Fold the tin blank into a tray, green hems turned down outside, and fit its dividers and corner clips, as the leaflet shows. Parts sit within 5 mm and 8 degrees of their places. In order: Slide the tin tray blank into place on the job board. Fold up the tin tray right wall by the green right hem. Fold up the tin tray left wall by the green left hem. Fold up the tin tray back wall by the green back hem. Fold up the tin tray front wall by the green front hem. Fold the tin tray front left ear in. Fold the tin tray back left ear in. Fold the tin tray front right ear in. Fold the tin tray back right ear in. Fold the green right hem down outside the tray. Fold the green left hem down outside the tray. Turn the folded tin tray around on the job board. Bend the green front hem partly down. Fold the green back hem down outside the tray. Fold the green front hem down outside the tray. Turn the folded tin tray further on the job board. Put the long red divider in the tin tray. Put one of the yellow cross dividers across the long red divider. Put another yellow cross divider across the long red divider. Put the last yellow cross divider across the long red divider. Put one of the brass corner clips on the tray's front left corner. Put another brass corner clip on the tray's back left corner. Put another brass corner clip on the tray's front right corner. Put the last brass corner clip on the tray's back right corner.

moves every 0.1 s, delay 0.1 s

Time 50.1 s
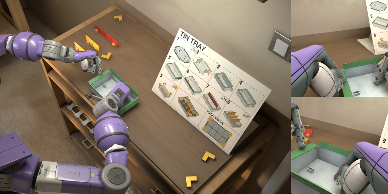C554 R467789471482587545564475573000t521544580i518546624m506544574r490540566e473751358 L447778492544585471429513430000t521456580i518456623m506456574r490460566e336749507

Ri498504501 L502498501i499497501
L508482495500500500500i500498501
L508484494i500498501
L506500497
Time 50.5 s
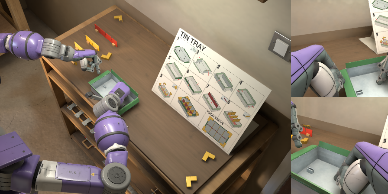C554 R467789472482588545564476573000t521544580i518545624m506544574r490540566e473751358 L447776492543585471430512430000t521456580i518454624m506456574r490460566e336748507

L504517500
L502524501
Ri498505502 L502524501
L502529498i499498501
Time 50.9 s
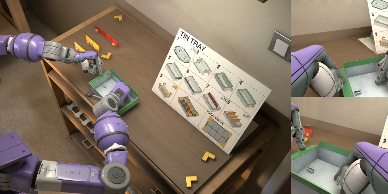C554 R466789472483588545564475573000t521544580i518546624m506544574r490540566e473751358 L448779492545585472430514430000t521456580i518454624m506456574r490460566e337750506

Ri498505502 L502529497i499496501
Ri498505501 L498524501
L496505509e491494502
L494496511
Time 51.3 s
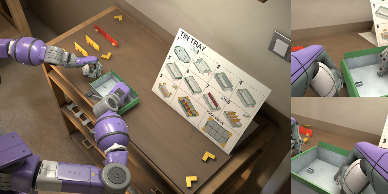C554 R467789472482588545564476573000t521544580i518545624m506544574r490540566e473751358 L447785492543585471430512430000t521456580i518454624m506456574r490460566e336753506

R500525498i498505502 L497498506i500498501
hold
Ri498507502 L502501501
Ri498508502
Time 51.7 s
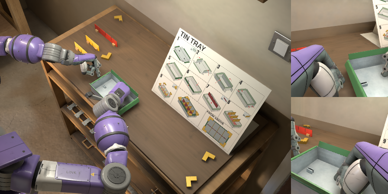C554 R467788472482588545564475573000t521544580i518546624m506544574r490540566e473751358 L446784494543586472430512430000t521456580i518453624m506456574r490460566e334751506

Ri498507502
R500515498495502501500i498506502 L502499501501500501500
R499495498493504501500i498507502 L503495501504500504500
R502475498493505500500 L502492500506500506500
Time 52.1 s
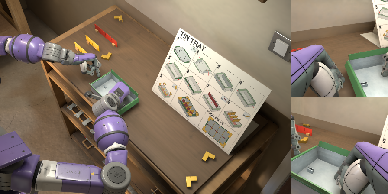C554 R466788471483589543565478572000t521544580i517549625m506544574r490540566e474751358 L446783494542586473430512430000t521456580i518452625m506456574r490460566e334750506

R505457495495506499500i499501500e506472506 L501490499506500506500
R510463484495506499500i500499500 L499492498505500505500
R520482471495505499500i500499500 L499495497504500503500
R527496464495505499500i500499500 L500497497503500502500
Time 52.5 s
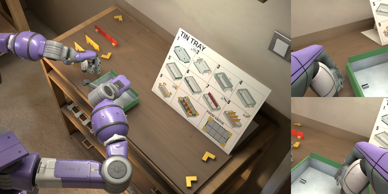C554 R470775466487592537571483568000t521544580i517549625m506544574r490540566e476742359 L446780494535591480429512431000t521456580i518452625m506456574r490460566e338747507

R529500461495505498500 L499498497503500503500
R527502464495505498500 L498496497504500504500
R523507469496505499500 L499492496506500505500
R513511481497503500500 L501495495505501505500
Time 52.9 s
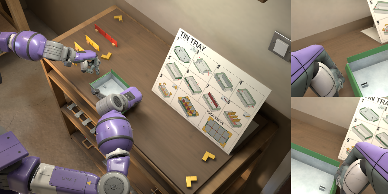C554 R482775450492595531576485563000t521544580i517548625m506544574r490540566e475738345 L445778493531594486428513432000t521456580i518452625m506456574r490460566e340746507

R503512495 L503504494
R497511504499501499500 L505509494501500501500
R494510507 L505511494
R494510506500500500500 L505509494
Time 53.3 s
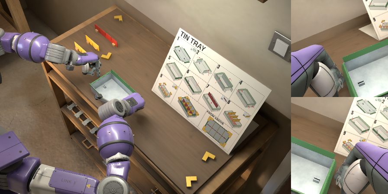C554 R483780448494596529577486562000t521544580i517548625m506544574r490540566e474739342 L446780490527596489427513433000t521456580i518452625m506456574r490460566e344746507

R495509506 L505509494
R493511507 L506511492
R492514508 L507514491
R493513508 L507514491i500499500
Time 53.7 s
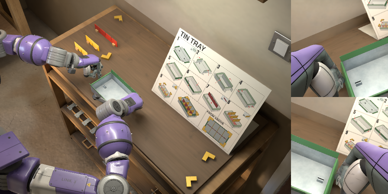C554 R482782449495596529578486561000t521544580i517548625m506544574r490540566e474741344 L448782489527596490428514432000t521456580i517453624m506456574r490460566e346747506

R492509508 L507508490
R490508509 L508508488
R490507509 L508507488i499497501
R491506509e502498508 L507505489
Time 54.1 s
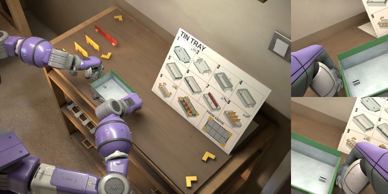C554 R482783450495596529578486561000t521544580i517547624m506544574r490540566e474742346 L449783489527596491428514432000t521456580i518454624m506456574r490460566e348749506

Re501499507 L507505488e507500499
Li499497501
hold
Li499497501
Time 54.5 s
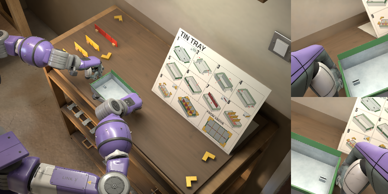C554 R482783450495596529578486561000t521544580i517547624m506544574r490540566e474741346 L448783489527596491428514432000t521456580i517453624m506456574r490460566e348748506

R493504506 L506504492
R497501502 L502501496
R504500505498498501500 L496500494500504496500
R511500514494497500500i500501500 L489501486502507491500
R514499523491497498500 L484501478505509489500
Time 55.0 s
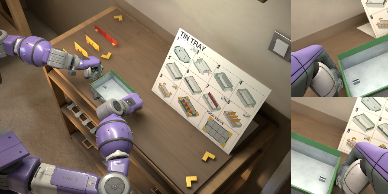C554 R483783450494596527577487562000t521544580i517546624m506544574r490540566e475741346 L448783488529595490427515433000t521456580i517449625m506456574r490460566e346748506

R512499527491497497500i500501501 L484501474508510489500
R508500528492497496500i500499500 L488501472510510490500i500501500
R505500528494497494500 L492500471512509493500e496508498
R502500529495497494500i500499500 L495499470513509496500e505506498
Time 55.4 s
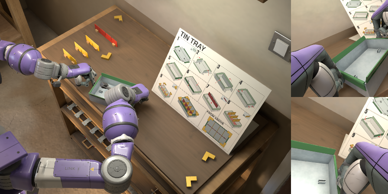C554 R489783459497599515575493566000t521544580i517550625m506544574r490540566e476739360 L441783479542591496423533446000t521456580i517453624m506456574r490460566e336753506

R499500529497497493500i501498499 L498499470513509498500i499497501e512506498
R496500529499497493500i501497499 L502500471513509501500
R493500527500498493500i501497499 L505499472513509504500
R490500527502498493500i500498499 L509498473512510507500i499494502
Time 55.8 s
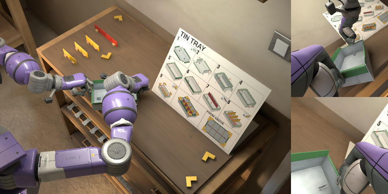C554 R490783471506599510571489569000t521544580i517550625m506544574r490540566e475738373 L440783467545589508418544464000t521456580i518457623m506456574r490460566e341755505

R487500525503498494500 L513499474510510510500i499493503
R485501523504497496500 L516499476507510511500e539486494
R482501522504497497500 L519499478504510513500i498491503e538482493
R488501520504498498500 L513498481503508510500e529486493
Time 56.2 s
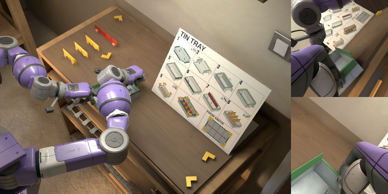C554 R486783482514598513568481571000t521544580i517549625m506544574r490540566e472739383 L444783456534593516409537483000t521456580i518456623m506456574r490460566e356752502

R500501519 L499498482501504505500i498491503e515495496
R507491514 L491490487i499492502e507495499
R506473508i500501500 L493474492i500501500e506485502
R503471502 L497472497i501503499
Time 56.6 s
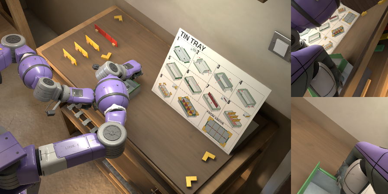C554 R485782490515597517566477571000t521544580i518546624m506544574r490540566e470739389 L445781448527595516405528490000t521456580i516448626m506456574r490460566e365748500

R501484500 L499485499i500503499
hold
Li500501500
hold
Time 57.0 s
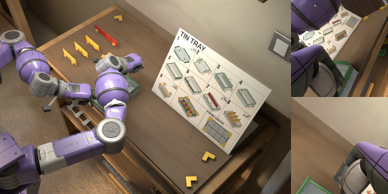C554 R486774490516597517566477571000t521544580i518545624m506544574r490540566e471736389 L444774448527595516405528490000t521456580i517451625m506456574r490460566e366744501

R499500500
L500500500
R498499500 L500499499
R498499499
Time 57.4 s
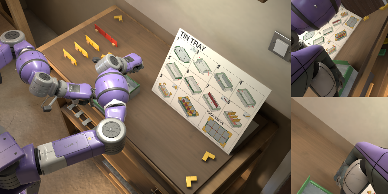C554 R485774490516597517566477571000t521544580i518545624m506544574r490540566e471736389 L444774448527595516405528490000t521456580i517452625m506456574r490460566e366744501

R499499499 L499499499
hold
L500500500
hold
R500499500500500501500 L504501504498498499500
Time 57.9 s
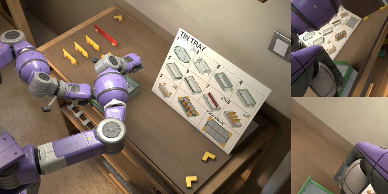C554 R485774490516597517566477571000t521544580i518545624m506544574r490540566e471735389 L444773447527595516405528490000t521456580i517452625m506456574r490460566e366744501

R499495498501500502500 L514501513494493498500
R498494492504500505500 L523501522490488498500
R496496481506500509500 L526501525488486497500
R493499471508500512500 L526501524488486497500e501507498
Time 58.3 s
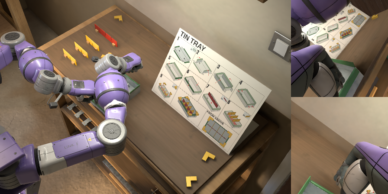C554 R484772489512597520567477571000t521544580i518545624m506544574r490540566e472735386 L450774452527596510407529479000t521456580i517452625m506456574r490460566e366746500

R491500466509500513500 L525500524489486497500e504504497
R490501464509500514500 L525500524489485497500e506505496
R490501466508500514500 L524503523489486497500e506507495
R491501469508500513500 L519508519489486496500e504510495
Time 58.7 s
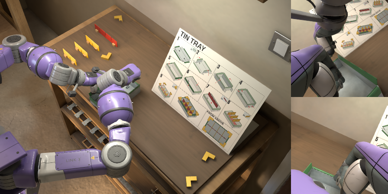C554 R480772475494594532571481568000t521544580i518545624m506544574r490540566e475739368 L461774462530595499415526454000t521456580i517452625m506456574r490460566e367749499

R492501473507500511500 L511518512489486496500
R493501478505500509500 L504527505489486497500
R495501481504500508500 L500532502490487497500
R498503484503500506500 L499532501492489498500
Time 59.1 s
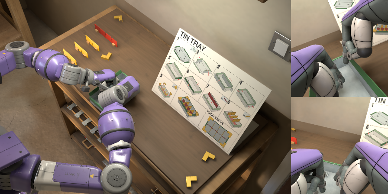C554 R476772464479588542574486566000t521544580i518545624m506544574r490540566e475742352 L467781468535593489428520433000t521456580i517452625m506456574r490460566e368755496

R502507489502499503500 L499529500496494499500e496516494
R506511492 L500522500e497509497
R513513489 L499522499e497507498
R517513487
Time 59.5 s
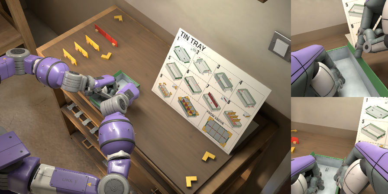C554 R475774458474585545574488566000t521544580i518545624m506544574r490540566e474743345 L467788468541590487436519425000t521456580i518455624m506456574r490460566e367762494

R516517488i499504502 Li499497501
R516522488i499505502 L499522499499500504500
R516529488i498503501 Li499497501
R516526488i498503501 Li499497501
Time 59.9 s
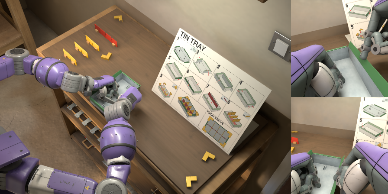C554 R477775457473584547573486567000t521544580i519545624m506544574r490540566e473743342 L467788468542590486436519425000t521456580i518453624m506456574r490460566e367762494

R514509490i497505501
R512496494
R508490499i497504501
R504494501e502494505 Li498496501
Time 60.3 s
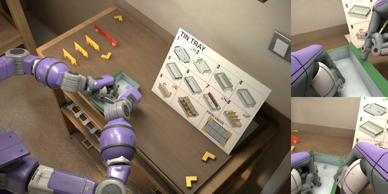C554 R477775456472584546573487567000t521544580i518546624m506544574r490540566e473743342 L467788468542590486436519425000t521456580i518454624m506456574r490460566e367762494

R499505504i499502501e501498503 Li498494502
R503520501i500499500
R508528495
R506535494 Li498494502
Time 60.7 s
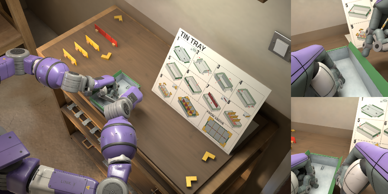C554 R479775456475585546574486566000t521544580i517547624m506544574r490540566e474742342 L467788468542590487436519425000t521456580i517454624m506456574r490460566e367762494

R500525504
R495512508
R495506508 Li498493502
R501502502 Li498493502
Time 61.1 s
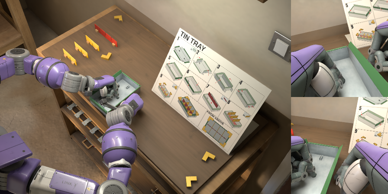C554 R478785456474586545574488566000t521544580i517547624m506544574r490540566e473746342 L467788468542590487436519425000t521456580i517454624m506456574r490460566e367762494

R511499492 Li498492502
R516494487 L499515500499500503500
R511486492499501499500 L499496500497500502500
R503480499 L499476501495501501500i498492502
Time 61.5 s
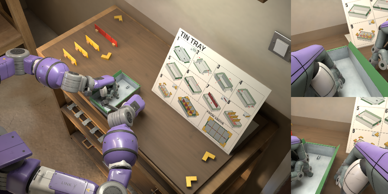C554 R481784453474586545574488566000t521544580i517547624m506544574r490540566e472745340 L467788468542590486436518425000t521456580i517453624m506456574r490460566e366762494

R497477503499500498500 L499457502495501498500i499496501e501480509
R491479508499500498500 L495458504496501497500i500501500e498480510
R479489520498500497500 L491476509497501498500i500502500e490489509
R470496530497500496500 L488490513497501498500
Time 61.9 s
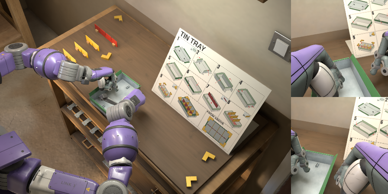C554 R481775454477587544574487566000t521544580i517547624m506544574r490540566e473742341 L466775468543588480436514425000t521456580i517451625m506456574r490460566e366756497

R466501534497501497500e505503540 L486498515
R468507531498501497500 L486500514498500499500
R479520520498500496500 L488500511498500499500
R490531509498500497500 L490500509
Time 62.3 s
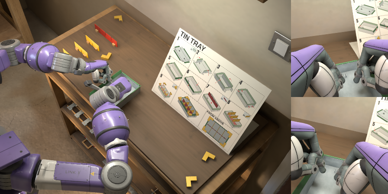C554 R467775467482590540574486566000t521544580i517547624m506544574r490540566e475743358 L460772474545586476436512424000t521456580i517453624m506456574r490460566e358755501

R496535503499500498500 L492502507
R498532501499500498500 L494504506499500499500
R500527500 L495507505
R500523499 L493510508500500500500
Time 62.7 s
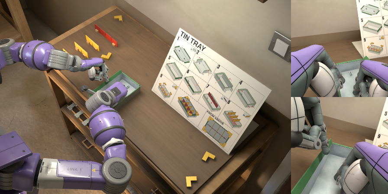C554 R465788470485591539573484566000t521544580i518546624m506544574r490540566e474750362 L457772478545585475436512424000t521456580i517453624m506456574r490460566e353756502

R499524498i500502501 L489512513
L487513516e479500504
L488518515e482500503
Ri499504501 L488523516
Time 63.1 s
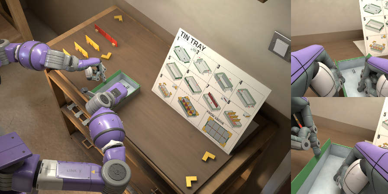C554 R465788470486590541573481566000t521544580i518544623m506544574r490540566e473751361 L454775480547584474435513425000t521456580i518453624m506456574r490460566e347757503

Ri499505502 L489529516i499498501
Ri498506502 L492524512
Ri498505502 L499503503
Ri498507502 L508476496
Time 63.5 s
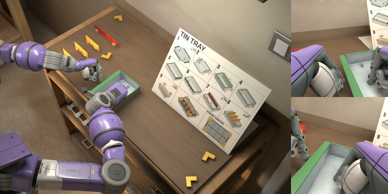C554 R465788470487590541573481565000t521544580i518543623m506544574r490540566e473751361 L449781484546585475436512424000t521456580i517453624m506456574r490460566e341758503

Ri498509503 L511475492
Ri498510503 L510489493i500501500
Ri497511504 L505507498
L499521503
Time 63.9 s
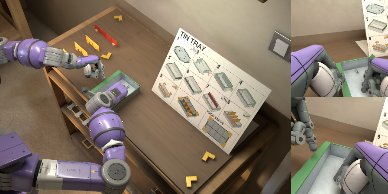C554 R465788470487590541573481566000t521544580i518544623m506544574r490540566e473751361 L453773481546585475436512424000t521456580i517451625m506456574r490460566e347755504

L495528508e486508499
Ri497512503 L496527507
L500531503
L504530498
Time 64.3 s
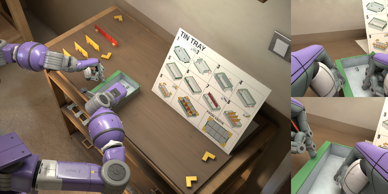C554 R464788470486590541573481566000t521544580i518546624m506544574r490540566e473751361 L452778482548584475436515425000t521456580i518455623m506456574r490460566e344758503

Ri498509503 L508524492i499497501
L506518495i499497501
Ri497511503 L495500509i499496501
Ri497514504 L489498513i499496501
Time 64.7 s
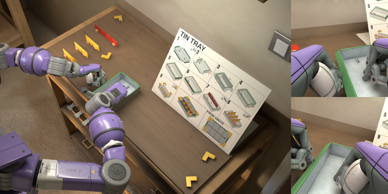C554 R465788470487590541573481566000t521544580i518544623m506544574r490540566e473751361 L452786482546585475436512424000t521456580i518455623m506456574r490460566e345761502

Ri497515504 L493499510
L499500505
L501501502i500498501
hold
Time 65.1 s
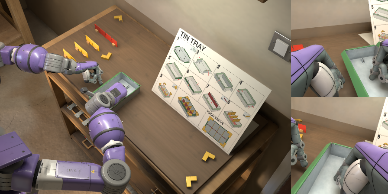C554 R465788470486590541573481566000t521544580i518545624m506544574r490540566e473751361 L449785485546585475436512424000t521456580i518454624m506456574r490460566e340760503

R501515499497501502500 L502498502
R501494499498500504500 L502487501501500501500
R504474498500500505500i497515504 L505478498502500502500
R508459495503500505500i499504501 L511476490503500502500e521487502
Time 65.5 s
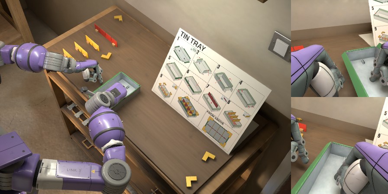C554 R464788469484591539574484566000t521544580i517551626m506544574r490540566e474750361 L449782485545586476436512424000t521456580i518452625m506456574r490460566e341759503

R512464488503499505500i501495499 L518480481503500502500e533490498
R517483483502499504500i501491498 L529491472503499502500e544497491
R522495480502500503500 L535502467504499503500e550501484
R523498479502500503500 L532513469504499503500e543505481
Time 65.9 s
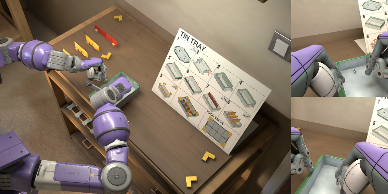C554 R469774465478588542574487566000t521544580i517551625m506544574r490540566e475744354 L457774478543588479436514425000t521456580i518452625m506456574r490460566e355755502

R520498480502499503500 L522524477504500502500e529510483
R514498486i500501500 L510534489503500502500e511515488
R509502491500500501500 L503538497502500502500e500516492
R505511496 L500532500501500500500e496514495
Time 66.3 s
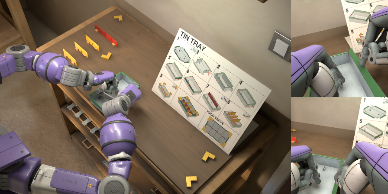C554 R478773457474586545574488566000t521544580i517547624m506544574r490540566e474742344 L467784468539591485435515425000t521456580i518452625m506456574r490460566e368759495

R504520496i500502501 L499523500
R506526495i500502501 L498523499500500502500i499497501
R505534496i499502501
R501521503i499501500 Li499497501
